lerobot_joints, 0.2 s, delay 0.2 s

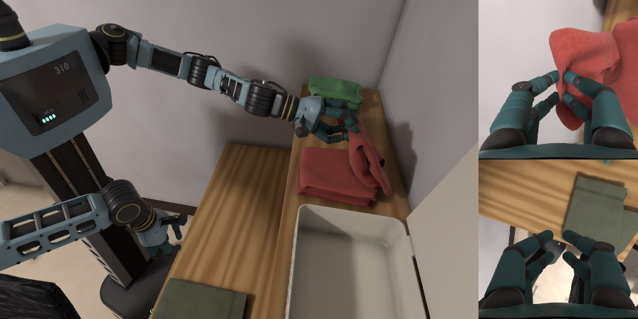R joints 74 39 -94 103 -105 65 -55, 459 -75 306, 8 24 -97, 52 -84 -16, 12, tips 19 -14 131, 19 14 131, -19 14 131, -19 -14 131. L joints 64 30 -56 72 -3 -52 66, 781 268 549, 94 25 -21, -21 -5 -98, 1, tips 19 13 129, 19 -3 131, -19 -2 131, -19 13 131. Torso joints 942. Base. Camera 816 -295 921, -39 63 -67, 87 49 -5
{"right_j1.pos": 73.6, "right_j2.pos": 39.3, "right_j3.pos": -93.6, "right_j4.pos": 103.3, "right_j5.pos": -104.5, "right_j6.pos": 64.9, "right_j7.pos": -55.3, "right_grip.pos": 10, "right_thumb_x.pos": 18.6, "right_thumb_y.pos": -14.1, "right_thumb_z.pos": 130.9, "right_index_x.pos": 18.6, "right_index_y.pos": 13.7, "right_index_z.pos": 130.9, "right_middle_x.pos": -18.6, "right_middle_y.pos": 14.2, "right_middle_z.pos": 131.3, "right_ring_x.pos": -18.6, "right_ring_y.pos": -13.9, "right_ring_z.pos": 130.9, "left_j1.pos": 64.1, "left_j2.pos": 30.0, "left_j3.pos": -56.2, "left_j4.pos": 71.8, "left_j5.pos": -3.3, "left_j6.pos": -52.2, "left_j7.pos": 66.2, "left_grip.pos": 1, "left_thumb_x.pos": 19.3, "left_thumb_y.pos": 13.4, "left_thumb_z.pos": 128.6, "left_index_x.pos": 18.6, "left_index_y.pos": -3.4, "left_index_z.pos": 130.9, "left_middle_x.pos": -18.6, "left_middle_y.pos": -2.3, "left_middle_z.pos": 131.5, "left_ring_x.pos": -18.6, "left_ring_y.pos": 13.3, "left_ring_z.pos": 130.7, "t1.pos": 941.9, "forward.pos": 0.0, "left.pos": 0.0, "turn_left.pos": 0.0}

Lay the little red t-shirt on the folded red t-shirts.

{"right_j1.pos": 73.6, "right_j2.pos": 39.3, "right_j3.pos": -93.6, "right_j4.pos": 103.2, "right_j5.pos": -104.5, "right_j6.pos": 64.9, "right_j7.pos": -55.3, "right_grip.pos": 10, "right_thumb_x.pos": 18.6, "right_thumb_y.pos": -13.6, "right_thumb_z.pos": 131.1, "right_index_x.pos": 18.6, "right_index_y.pos": 14.0, "right_index_z.pos": 131.0, "right_middle_x.pos": -18.6, "right_middle_y.pos": 14.5, "right_middle_z.pos": 131.1, "right_ring_x.pos": -18.6, "right_ring_y.pos": -13.7, "right_ring_z.pos": 131.0, "left_j1.pos": 60.1, "left_j2.pos": 33.0, "left_j3.pos": -55.9, "left_j4.pos": 79.5, "left_j5.pos": -1.7, "left_j6.pos": -56.9, "left_j7.pos": 66.4, "left_grip.pos": 0, "left_thumb_x.pos": 18.7, "left_thumb_y.pos": -8.5, "left_thumb_z.pos": 116.8, "left_index_x.pos": 18.6, "left_index_y.pos": 31.8, "left_index_z.pos": 101.7, "left_middle_x.pos": -18.6, "left_middle_y.pos": 34.6, "left_middle_z.pos": 100.0, "left_ring_x.pos": -18.6, "left_ring_y.pos": -24.8, "left_ring_z.pos": 104.5, "t1.pos": 942.0, "forward.pos": 0.0, "left.pos": -0.1, "turn_left.pos": 0.0}
